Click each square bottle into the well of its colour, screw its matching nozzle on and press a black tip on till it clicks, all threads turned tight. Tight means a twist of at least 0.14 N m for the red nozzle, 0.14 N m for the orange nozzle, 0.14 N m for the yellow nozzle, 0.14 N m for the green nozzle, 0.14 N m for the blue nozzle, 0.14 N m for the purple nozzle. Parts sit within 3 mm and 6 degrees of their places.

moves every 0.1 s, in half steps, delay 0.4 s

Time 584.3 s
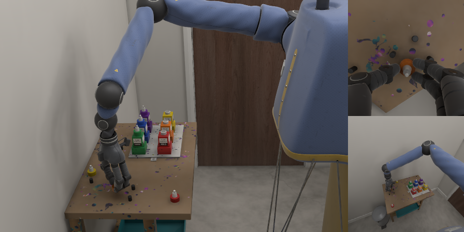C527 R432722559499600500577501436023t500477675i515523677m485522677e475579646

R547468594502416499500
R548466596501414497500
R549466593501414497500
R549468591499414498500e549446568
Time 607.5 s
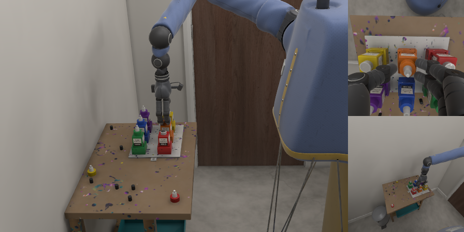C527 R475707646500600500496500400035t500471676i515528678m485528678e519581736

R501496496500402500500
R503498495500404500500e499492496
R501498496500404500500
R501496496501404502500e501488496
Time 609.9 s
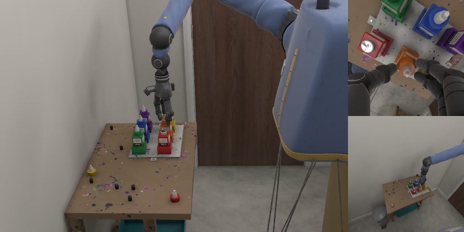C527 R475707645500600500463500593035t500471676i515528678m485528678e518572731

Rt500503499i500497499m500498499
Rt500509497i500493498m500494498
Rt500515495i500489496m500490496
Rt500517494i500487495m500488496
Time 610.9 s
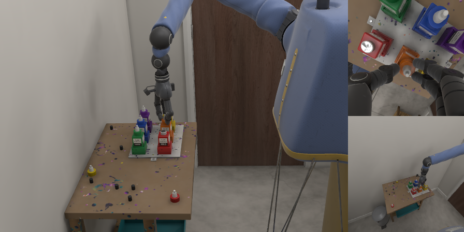C527 R475707645500600500470501595024t500476676i515523678m485522677e518573732

R500506500500600500500e500518506
R500506500500600500500
R500506500500600500500
R501506502500600500500e503520510
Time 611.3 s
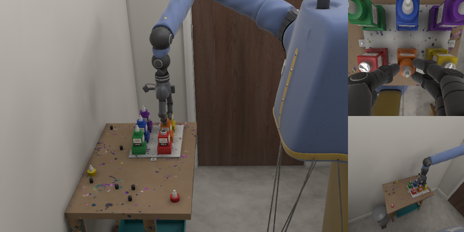C527 R474707645500600500531500595024t500476676i515522678m485522677e517575733

R501506502500600500500
R503506501500600500500
R503506501500600500500e503518510
R503506501500600500500
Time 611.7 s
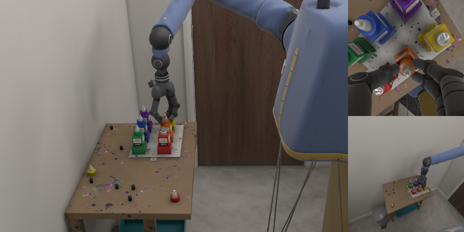C527 R474707645500600500581500558024t500476676i515522678m485522677e517578734

R503506501500600500500
R503506501500600500500e502518508
R504506501500600500500
R504506501500600500500
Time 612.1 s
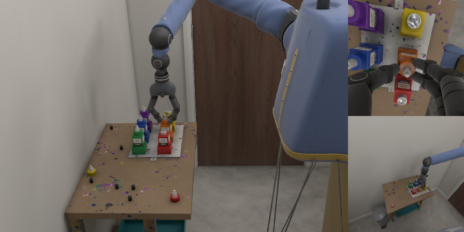C527 R474707646500600500600500490024t500476676i515522678m485522677e518580735

R504506501499600498500e502518508
R504506501499600498500
R504506501502600499500
R506506500502598499500e502516508
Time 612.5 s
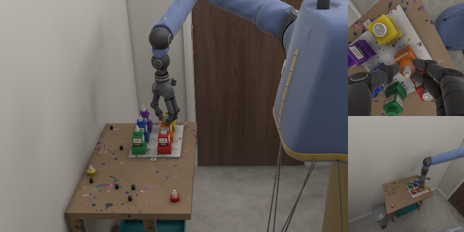C527 R474707646499600500568500427024t500476676i515522678m485522677e518582736

R506506498500590500500
R504506499500578500500
R504506499502564499500e499512504
R504506499502554499500
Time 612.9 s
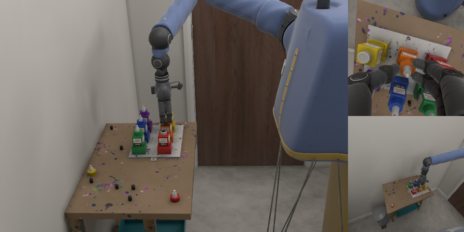C527 R474707646500600500503500400024t500476676i515523678m485522677e518585737

R504506499502544499500
R504506499500536500500
R504506499500532500500
R504506499500528500500
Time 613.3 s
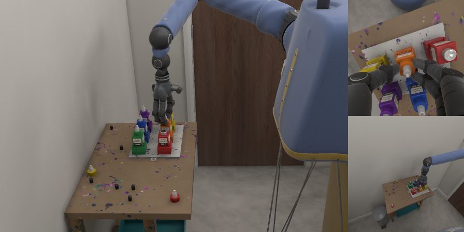C527 R475707646500600500452500412024t500476676i515522678m485522677e519587738

R504506499500520500500e499506498
R504506499502514499500
R504506499502510499500
R502506499500510500500e503502503
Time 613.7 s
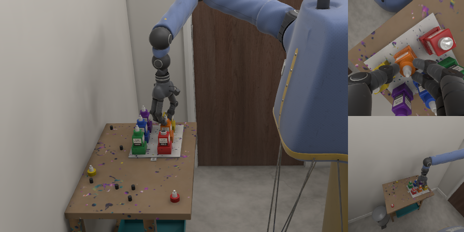C527 R475708646500600500431500428024t500476676i515522678m485523677e519588738

R502506499500510500500e502494499
R504504499502510499500e499490498
R504504499502510499500
R502506499500510500500e499496496
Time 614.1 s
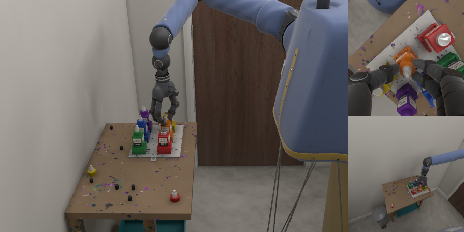C527 R475708646500600500424500435024t500476676i515522678m485523677e519587738

R502506499500510500500e499494496
R502498499500500500500e504508505
hold
R502500499
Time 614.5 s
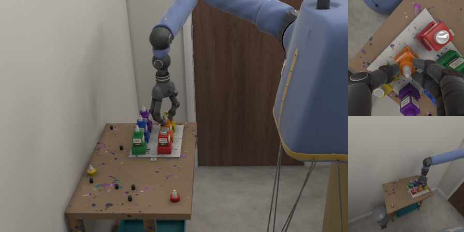C527 R475708646500600500420500440024t500476676i515522678m485523677e519585737

hold
hold
Rt500512496i500490497m500490497
Rt500505499i500496499m500496499
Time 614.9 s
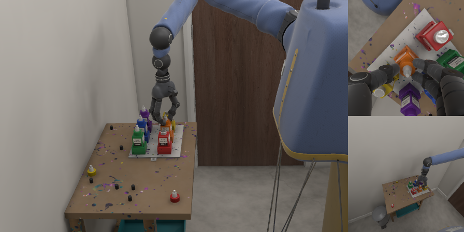C527 R475707646500600499421500439024t500476676i515522678m485523677e519585737

Rt500499500i500501500m500501500
R501496497t500498500i500502500m500502500
R501484497t500497500i500503500m500503500
R503470497500498500500t500496500i500504500m500504500
R505452488500492500500t500489500i500512500m500511500
R505446475502484499500t500487500i500514500m500513500e498446482
R507464443502462499500i500511500e471436449
R507490412502440499500e446456431
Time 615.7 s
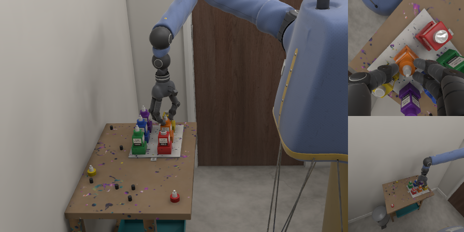C527 R475706646500600499421500439030t500473676i515525678m485526678e520584737

R508510396500428500500t500498500e435484422
R508514394500426500500e435494422
R511516398500426500500e436500420
R513516397498428501500e439502417
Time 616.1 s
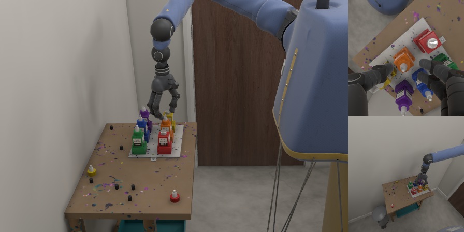C527 R476698638500600500434500424055t500460676i515538678m485538678e513573727

R513516397498428501500e443504415
R510516396498426501500e445512415
R510518396498426501500e447526414
R510518396500428500500
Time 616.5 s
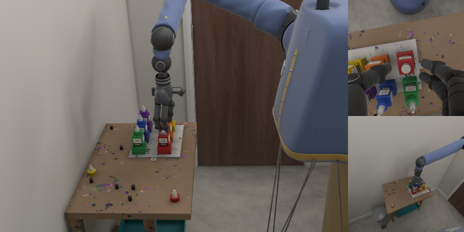C527 R477701616500600501483501401057t500460676i515539678m485539678e499571708

R509516398500428500500
R510516396498426501500
R511516398498426501500e467506404
R511516398498428501500e472502400
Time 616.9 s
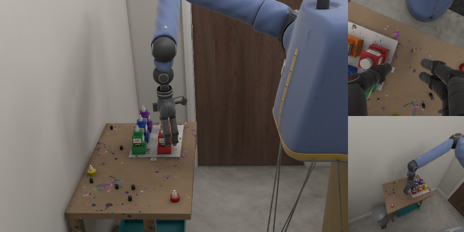C527 R479705595500600500536500407057t500460676i515539678m485539678e487573688

R510516396498428501500e475504399
R510516396498428501500e480508399
R509518398498426501500e484508398
R510520402498430501500e488508405
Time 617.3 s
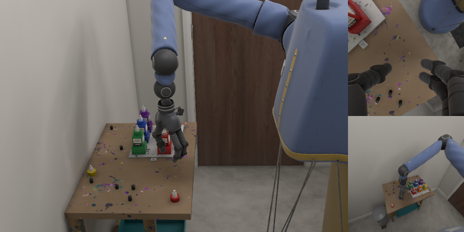C527 R481709573500600500579500439057t500460676i515539678m485539678e479574665

R509524425498448501500
R506528454498468501500
R503524478499484503500
R502518493
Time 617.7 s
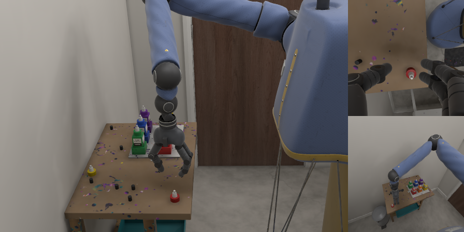C527 R482713551500600500599500488057t500460676i515539678m485539678e476575643

R501508497
R502502499500500500500
hold
hold
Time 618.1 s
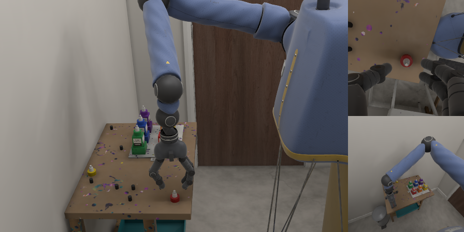C527 R483719543500600500600500509057t500460676i515539678m485539678e475578635

R501522497t500504500i500496500m500496500
R499544498t500512500i500488500m500489500
R501548497i500488500m500489500
R501536497t500512500i500488500m500489500e494526494
R504524499t500510500i500489500m500489500
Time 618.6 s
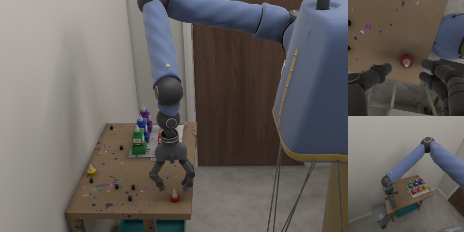C527 R483720543500600500600500509057t500460676i515539678m485539678e475578635

R502512499t500504499i500497499m500498499
Rt500499500i500499500m500498500
Rt500505498i500496498m500497499
R501500497t500512497i500491498m500492499
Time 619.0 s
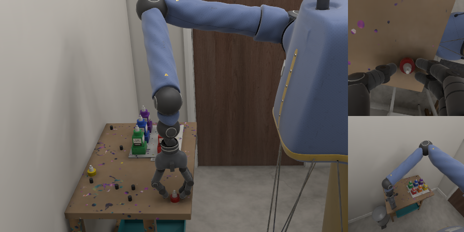C527 R483730543500600500600500509031t500473676i515526678m485527678e473586633

Rt500518494i500486496m500488497
hold
Rm500488496
hold
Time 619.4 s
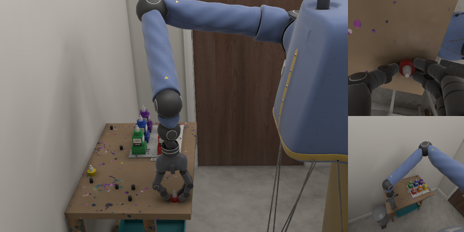C527 R483731543500600500600500509026t500475676i515524678m485524677e473586633

hold
R501486502500496500500
R499472511500490500500
R497462528500474500500
R497462549500458500500
R494462571500440500500e518446561
R492464587500426500500e523440570
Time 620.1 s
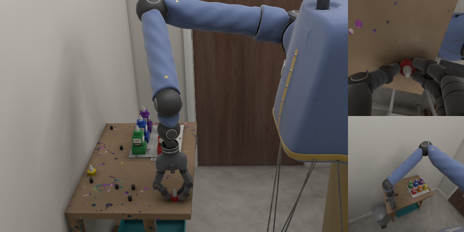C527 R483729543500600500599500511024t500477676i515523678m485523678e473586634

R490464594500420500500e527442577
R489466594502420499500e529446581
R489466594502420499500e532450578
R490466592502420499500e535450581
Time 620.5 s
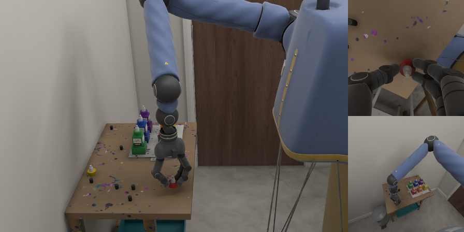C527 R481721558500600499586501551024t500477676i515523678m485523678e477572647

R490466592500420500500e540452577
R490466594500418500500e544452576
R490464594502418499500
R490464592502420499500
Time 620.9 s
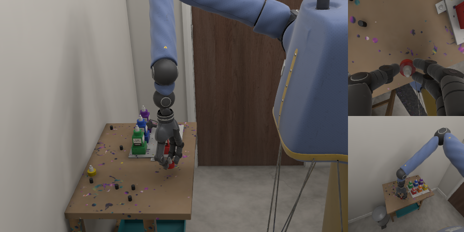C527 R479714576500600499550501587024t500477676i515523678m485523678e482564660

R490466592502420499500
R490466592502420499500
R491468587502424499500e545504593
R492476578500432500500e538542610
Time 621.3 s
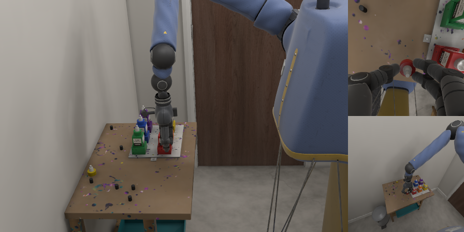C527 R476707598500600499485501599024t500477676i515523678m485523678e494551680

R494494559500450500500e522560594
R497508535502468499500e505560559
R499514511503484501500e493544525
R500512500503494501500e492524509
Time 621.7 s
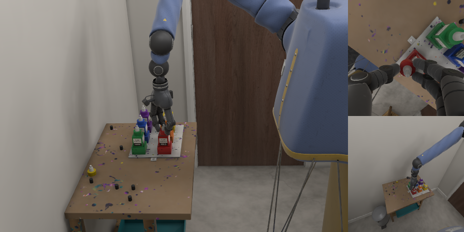C527 R474701617500600499436501577024t500477676i515523678m485523678e504551700

hold
hold
R502498499
hold
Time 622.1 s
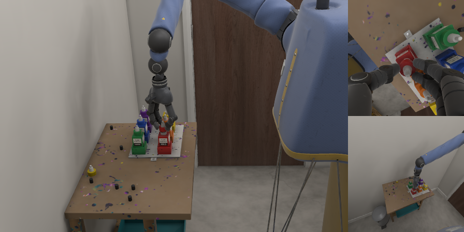C527 R473703622500600500425500566024t500477676i515523678m485523678e504559708

hold
hold
R503498495
hold
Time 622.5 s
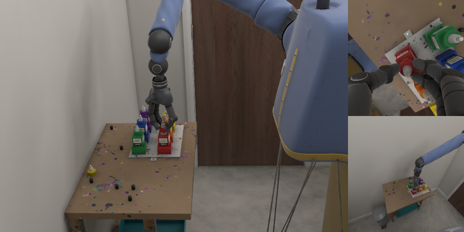C527 R473704622500600500425500566024t500477676i515523678m485523678e504559708

hold
R501498497
hold
hold
hold
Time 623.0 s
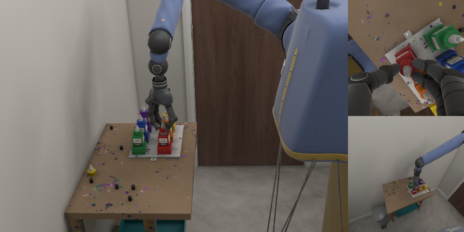C527 R473704622500600500425500566024t500477676i515523678m485523678e504559708

R504498499
R504502499
R502504499
R501506497
R501508497500504500500
R501508497500526500500
R501510497500552500500e494554527
R501510497500578500500e493562532
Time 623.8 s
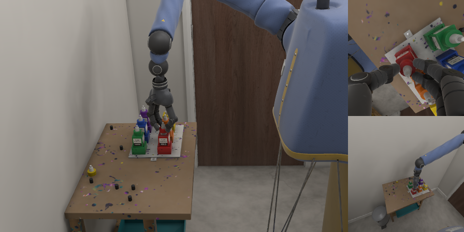C527 R473705622500600500425500566024t500477676i515523678m485523678e503560708

R501508497500594500500e495548523
R501508497500600500500e496532514
R501508497499600498500e498530513
R499508498499600498500e498530513
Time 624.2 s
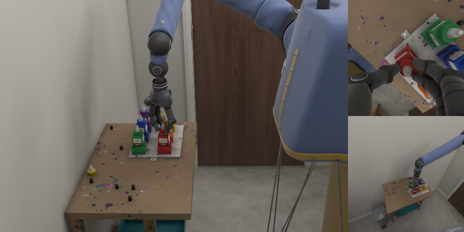C527 R473705622500600500438500579024t500477676i515523678m485523677e503564710

R499508498500600500500e500524513
R500508500500600500500e500526513
R500508500500602500500e500526513
R500508500500602500500e500526513
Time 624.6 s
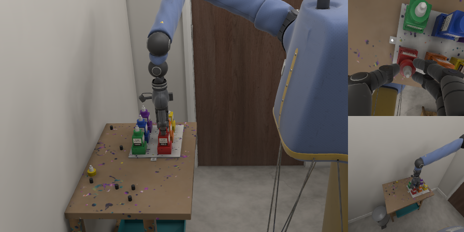C527 R473706622500600500503500600023t500477676i515523678m485523677e502570713

R502508499500600500500e500526513
R502508499500600500500e500528513
R502508499500602500500e500526513
R502508499500600500500e500514506
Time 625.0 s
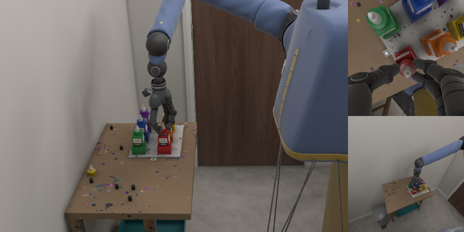C527 R472706622500600500575500566023t500477676i515523678m485523677e502574715

R502508499501598502500e501506504
R502508499501598502500e502510506
R503508501500598500500e501520510
R503508501500600500500e499526511
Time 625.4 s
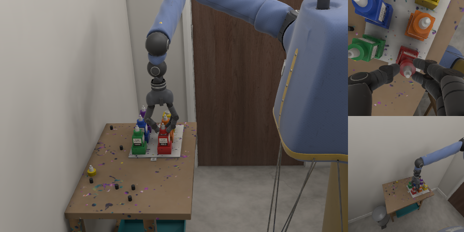C527 R472706623500600499600500509023t500477676i515523678m485523677e502577716

R504508499500602500500e499526509
R504508499500600500500e501520508
R504508499500600500500
R504508499502602499500
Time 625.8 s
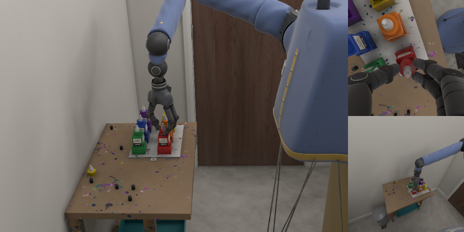C527 R472706623500600499576500435023t500477676i515523678m485523677e503578718

R504508499502602499500e497522505
R503508497500600500500e499518504
R503508497500600500500e500518506
R504508499500602500500e500520506
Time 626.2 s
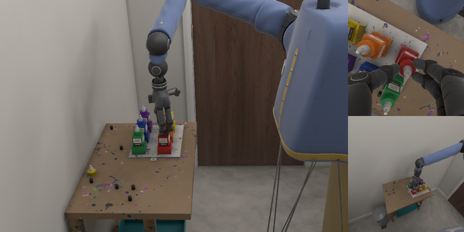C527 R473706623500600499513499401024t500477676i515523678m485523677e503582719

R503508497502596499500e498504501
R503508497502588499500e497502499
R503508497502560499500
R502508499500528500500
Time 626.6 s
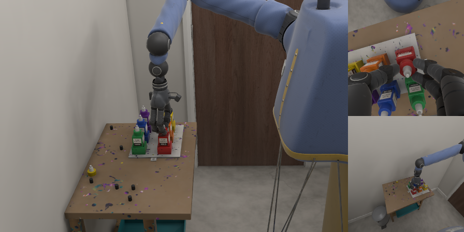C527 R473706623500600500444500417024t500477676i515523677m485523677e503584720

hold
hold
R502504499t500510497i500492498m500493499
R501500497502498499500t500502500i500498500m500498500
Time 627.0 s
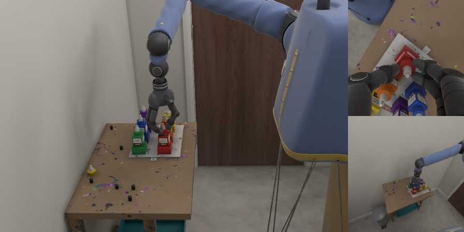C527 R473706623500600500410500456024t500476676i515522677m485523677e502583719

R502498499502488499500t500499500i500501500m500501500
R502498499500478500500t500498500i500502500m500502500
R502498499500464500500t500498500i500503500m500503500
R502496499500448500500e503492501
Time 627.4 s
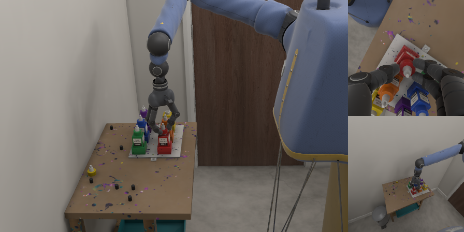C527 R473706623500600500410500457024t500476676i515523678m485523677e503583719

R502496499500428500500m500502500
R499496498500412500500m500500499e503492501
R499498498500404500500
R499498498500402500500e503486497
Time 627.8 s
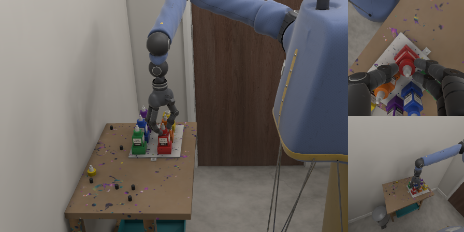C527 R473706623500600500420500440030t500473676i515526678m485525677e503583719

R499498498500402500500t500499500i500501500m500501501
R499496498501402502500t500498500
R501496497500402500500e501490497
R501498496500402500500
